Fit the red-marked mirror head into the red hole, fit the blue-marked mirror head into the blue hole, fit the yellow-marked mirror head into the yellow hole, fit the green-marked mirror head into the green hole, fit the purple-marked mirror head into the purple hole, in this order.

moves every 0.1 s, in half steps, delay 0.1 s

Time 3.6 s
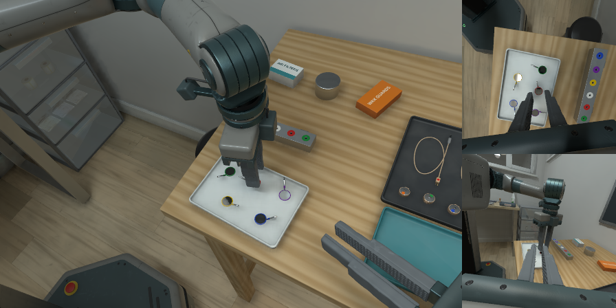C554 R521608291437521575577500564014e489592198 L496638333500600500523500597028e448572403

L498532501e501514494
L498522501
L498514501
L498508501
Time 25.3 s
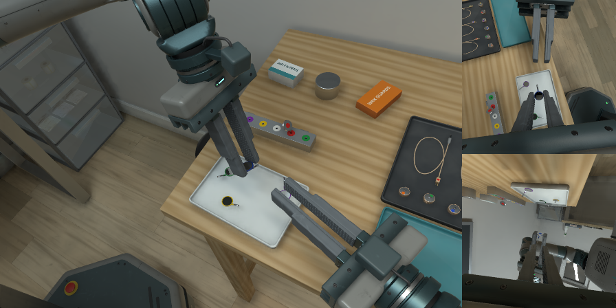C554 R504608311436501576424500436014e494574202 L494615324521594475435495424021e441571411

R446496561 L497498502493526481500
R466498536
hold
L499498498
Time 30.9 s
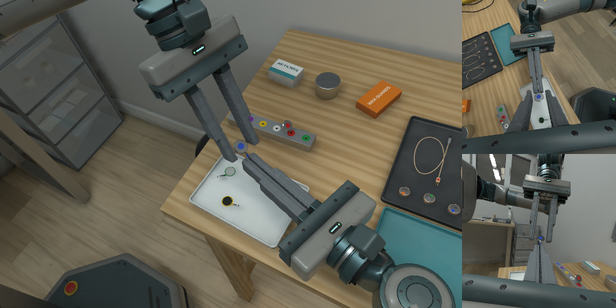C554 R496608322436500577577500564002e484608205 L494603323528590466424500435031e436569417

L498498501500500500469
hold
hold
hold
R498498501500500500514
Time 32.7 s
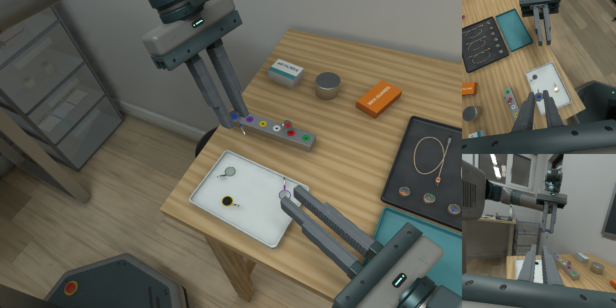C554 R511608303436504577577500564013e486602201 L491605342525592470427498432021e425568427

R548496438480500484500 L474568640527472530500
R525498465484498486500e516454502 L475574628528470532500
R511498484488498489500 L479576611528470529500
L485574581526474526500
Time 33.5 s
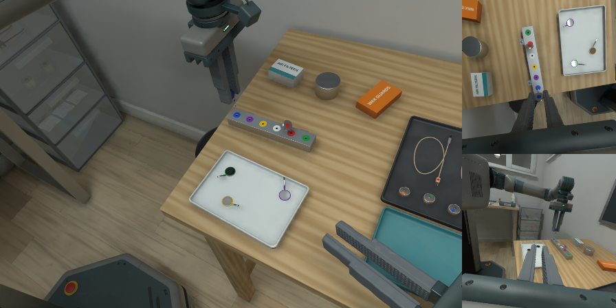C554 R521608291437521575577500564013e489591199 L486627374501600498448499414021e421571430

L498518501
hold
hold
L497500499
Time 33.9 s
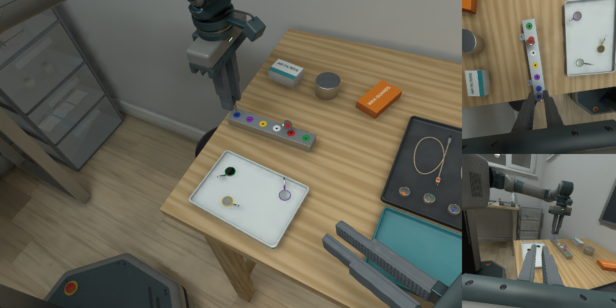C554 R521608291437521575577500564013e489591198 L486631375500600500450500414021e421573429

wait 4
L498498497
L498500497
L498506497
L497512499
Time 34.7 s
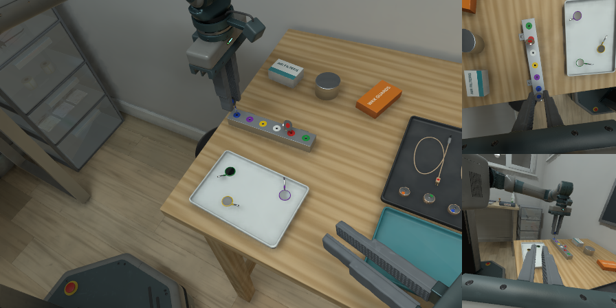C554 R521608291437521575577500564013e489591198 L486631375500600500450500414021e421573429

L497516499
L497514499
hold
hold
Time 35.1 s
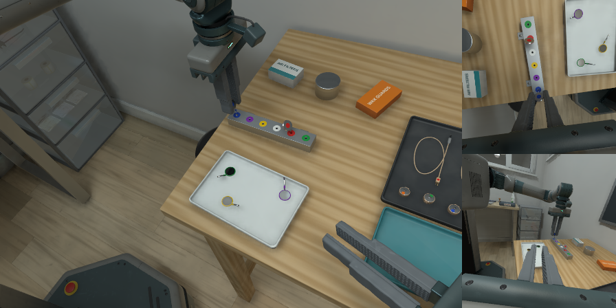C554 R521608291437521575577500564013e489591198 L486634375500600500450499414021e421574429

hold
hold
L498504501
L498510501
L498514501
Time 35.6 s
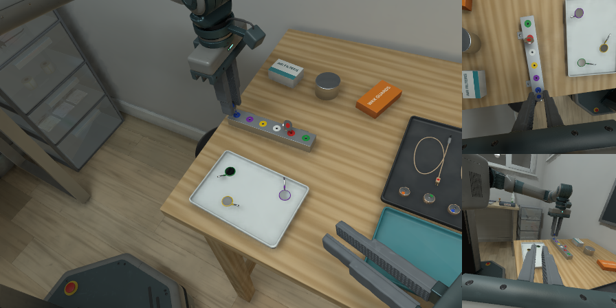C554 R521608291437521575577500564013e489591198 L486635375500600500450500414021e421574429

L499514498
L499510498
L499506498502500499514
L497500499502500499508
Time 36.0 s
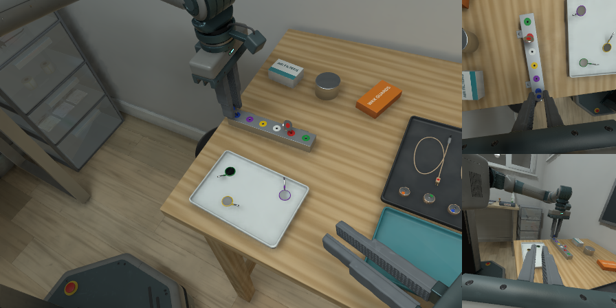C554 R521608291437521575577500564013e489591198 L486637375500600500450500414021e421576429

L497500499
L497498499500500500500
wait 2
L497490499
L499480498
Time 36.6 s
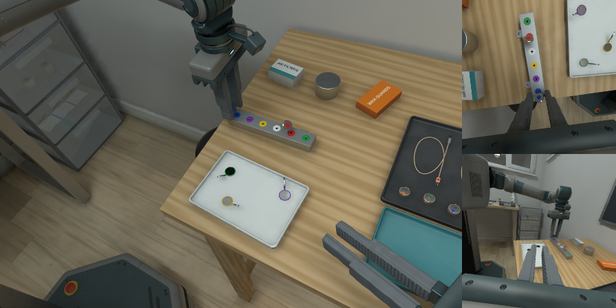C554 R521608291437521575577500564013e489591198 L486637375500600500450500414029e421576429

L500464500
L498452497
L496450479500502500500
L494460454500504500500
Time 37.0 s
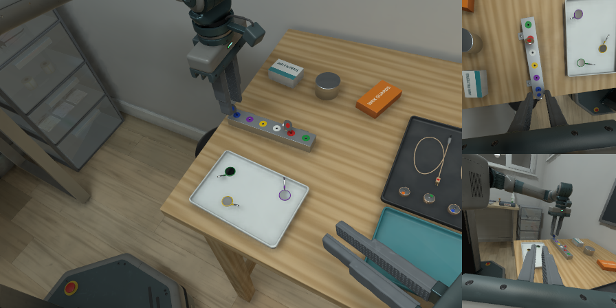C554 R521608291437521575577500564013e489591198 L486632374500600500450500413029e421574429

L490476411500510500500e552488462
L487490373500512500500
L486506345500516500500
L483522333500516500500
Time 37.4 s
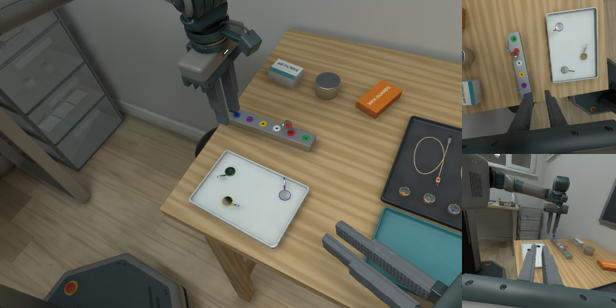C554 R521608291437521575577500564013e489591198 L485628361500600500446500416029e427572425

L483534330500516500500
L482540335500516500500
L485536362498514501500
L488526396
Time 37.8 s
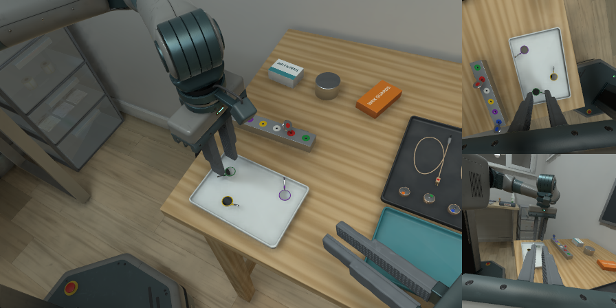C554 R522608291437521575577500564013e489591198 L482634335500600501439501421029e441575411

L491516437497506499500
hold
hold
hold
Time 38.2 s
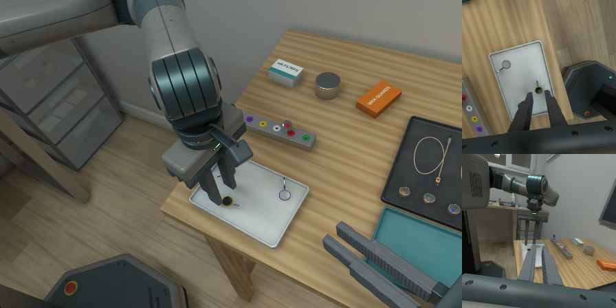C554 R522608291437521575577500564013e489591198 L481637324500600500436500423029e447578401

L498498501500500500500
hold
L498498501
L498506501
L498516501500498500500
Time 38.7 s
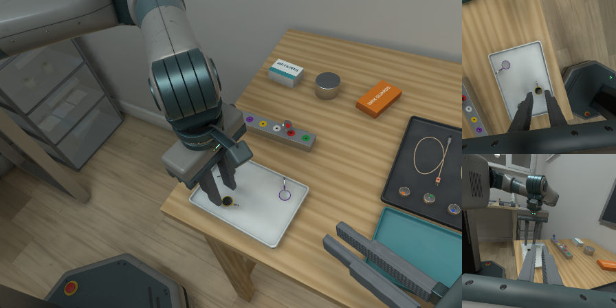C554 R522608291437521575577500564013e489591198 L481637324500600500436500423029e447578401

L498530501500496500500
L499536503
L499532503
L498524501
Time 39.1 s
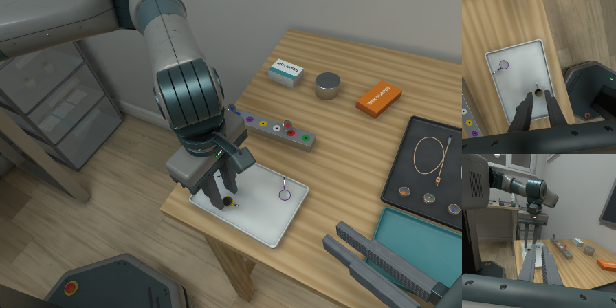C554 R522608291437521575577500564013e489591198 L481641324499600500437500422029e447581401

L498514501
hold
L498502501
hold
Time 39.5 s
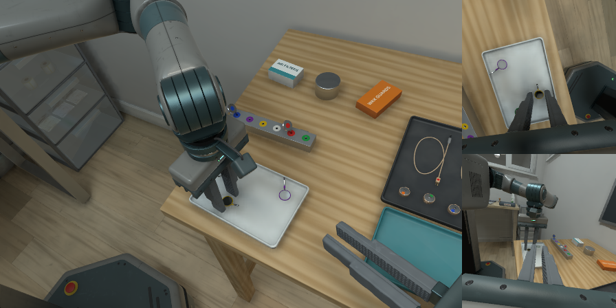C554 R522608291437521575577500564013e489591198 L481644324500600500437500422029e446583401

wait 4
L497498502
hold
hold
hold
L497500499500498500497
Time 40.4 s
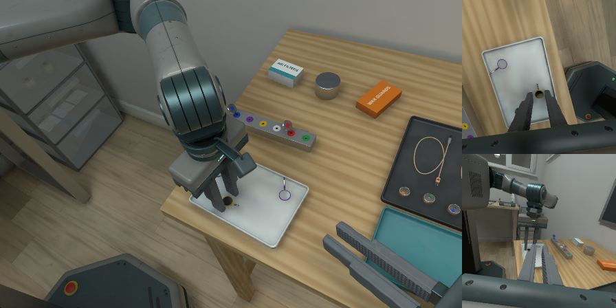C554 R522608291437521575577500564013e489591198 L481644325500600500437500422029e446583401

L497500499500498500496
L498500501500500500497
L498498501
L498498501500500500497
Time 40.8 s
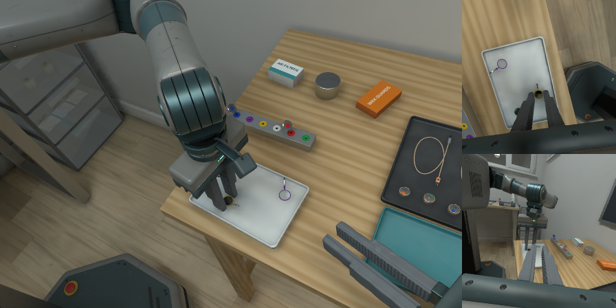C554 R522608291437521575577500564013e489591198 L481644325500600500438500422023e446583401

hold
hold
hold
L498490501
L498478501
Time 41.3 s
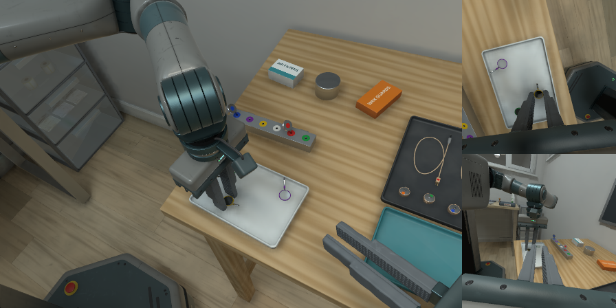C554 R522608291437521575577500564013e489591198 L481644325499600500438500422021e446583401

R496498500501500502500 L498452501
R496498500504500502500 L500424500499500498500
R496498500509500506500 L504402500495502496500
R495498503511500510500 L510390501490506492500
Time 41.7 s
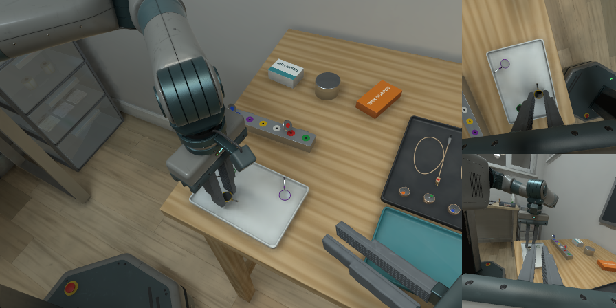C554 R521608291437520575577500564013e489592198 L481638325500600500438500422021e447580402

R488498515515500512500 L524388501483510485500
R471496533516500514500 L539394501477512479500
R442498566516500514500 L549416502474514474500
R417498596516500514500 L552440503473516472500
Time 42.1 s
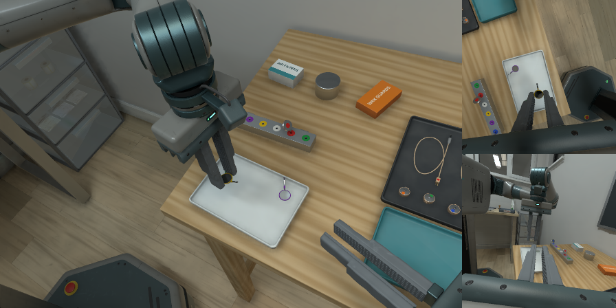C554 R520608292436511576577500564013e488596200 L485622324506600493435498424021e446572405

R398498618514500510500 L544466502472516471500
R391496627510500508500 L530484502472514471500
R402496613e487538525 L517494504477512475500
R419496592 L506498501481510479500
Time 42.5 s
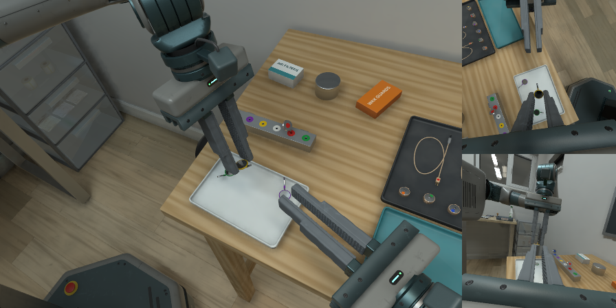C554 R507608309436502576576500564013e485605202 L492614325519595477428498430021e440573412

R444498560 L502498499489506486500
R468498535
R484498515
hold
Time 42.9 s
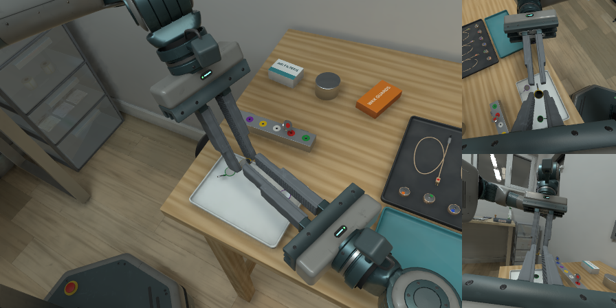C554 R496608321436500576576500564013e484608205 L493614325527591468425499434021e435577417

hold
hold
hold
R497498499500500500486
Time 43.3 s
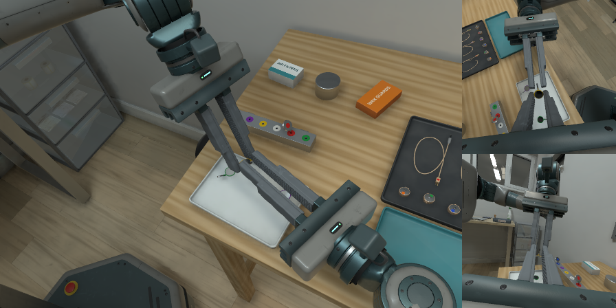C554 R496608322436500577577500564013e484608205 L493614325527591468425499434021e435577417

hold
hold
hold
L498498501500500500510
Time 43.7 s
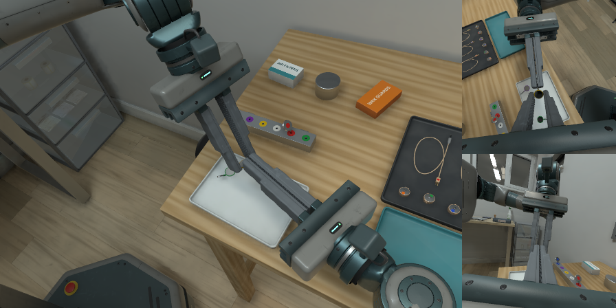C554 R496608322436500577577500564001e484608205 L493614325527591468425499434022e435577417

hold
hold
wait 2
L499494498
R498498501498500501500 L497490499
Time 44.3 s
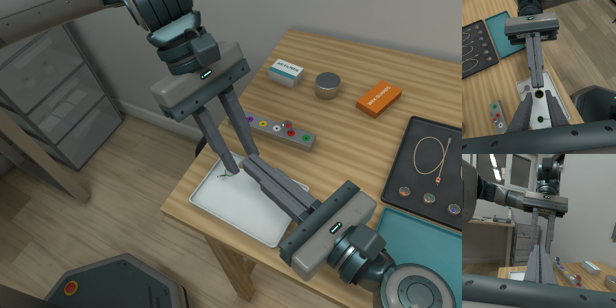C554 R496608322436500577577500564001e484608205 L493614325527591468425499434032e435577417

R498498501494500509500 L497476499499502498500
R498498501484500520500 L497462499e502472503
R497498499461500547500 L496448500e504466502
R497498499438500573500 L497440502502502499500
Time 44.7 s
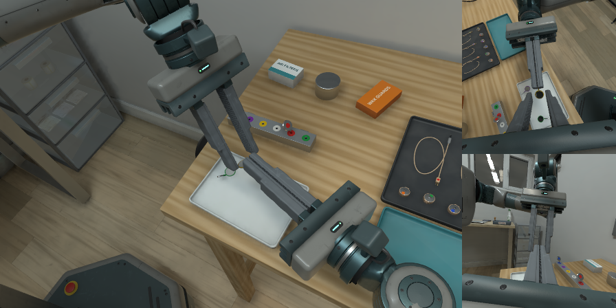C554 R496608322436500577576508564001e484608205 L493611325527591467425499434032e435576417

R497498499415500597500 L497440502
R499498498405500611500 L496444500502502499500
R499498498398500618500e523440492 L497456499
R499498498397502621500 L497470499500502500500
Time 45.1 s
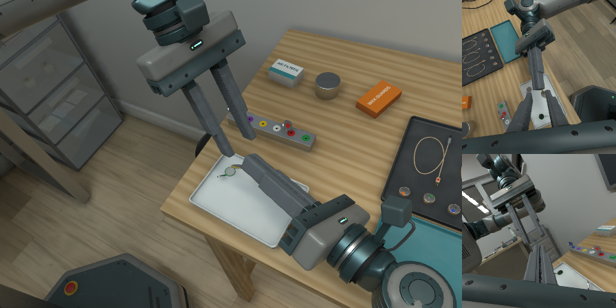C554 R496608322435500576556568547001e486602203 L493602325527591468424500435032e436569417

R497498499395500622500 L498484501
R499498498395500622500 L498492501
R499498498395500622500e520438506
R499498498395500622500
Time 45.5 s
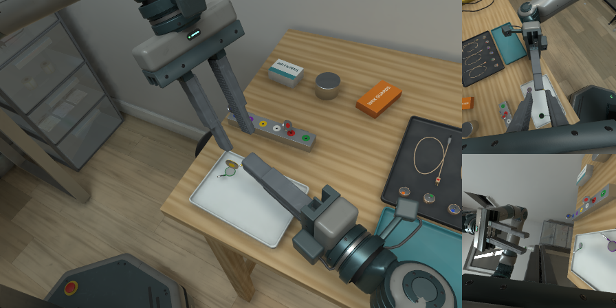C554 R496608322436500576496600497001e490593202 L493599325527591468424499435032e436567417

R497498499395500622500
R497498499397500621500 L497498499
R498498501399500617500e515440516
R500500500407500610500
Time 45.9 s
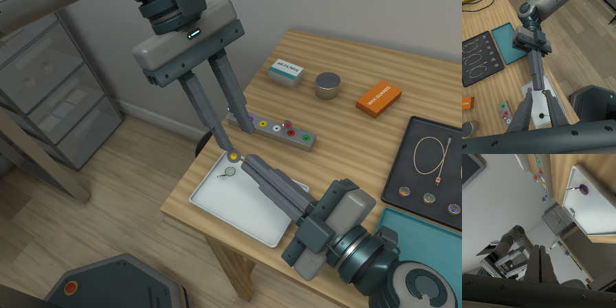C554 R496608322436500577439561449001e492584203 L493599325527591468424499435032e436567417

R500498500426500585500 L499502498
R499500498450500559500 L500506496
R497498499473500532500 L503516493
L505524490
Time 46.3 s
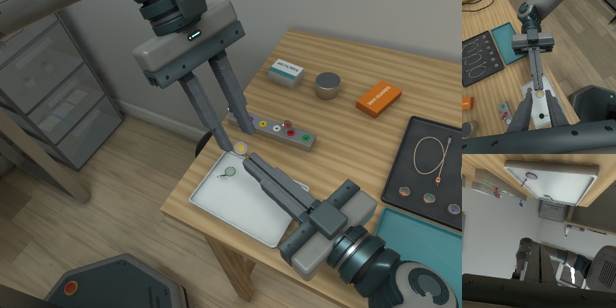C554 R496608322436500577423505436001e494576204 L493600325527591468424499435032e436567417

L505526490
L505520492
L501512494
hold
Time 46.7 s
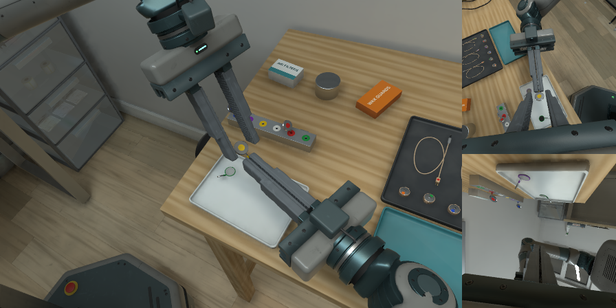C554 R496608322436500577423500436001e494575205 L494604324527591468424499435032e437570416

hold
L499498498
hold
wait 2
L497498499500500500469
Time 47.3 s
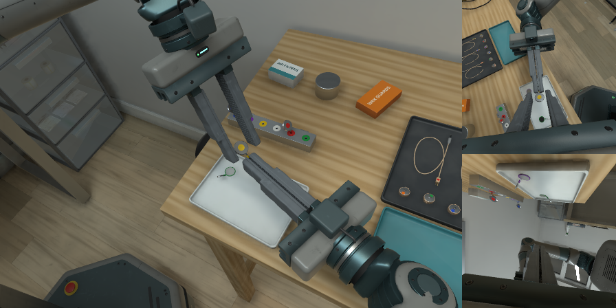C554 R496608322436500577423500436001e494575205 L494604324527591468424499435032e437570415

hold
hold
hold
R497498499500500500514
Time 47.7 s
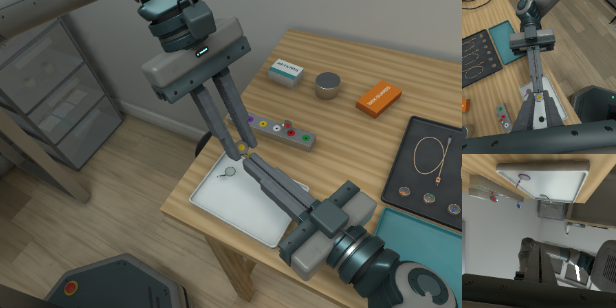C554 R496608322436500577423500436001e494575205 L494604323527591467424499436021e437570415

R497498499500500500512
hold
hold
R499498498 L498498501
R507498488 L500498507
